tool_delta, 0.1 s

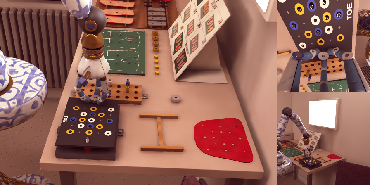R -105 639 859, 0 100 0, -73 0 68, 27, tips 0 -21 147, 18 10 147, -19 12 147. Base. Camera 702, 3 58 81, 100 -4 0

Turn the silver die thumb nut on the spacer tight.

R500500500500500550482t500516492i480489488m521486487 B500500500
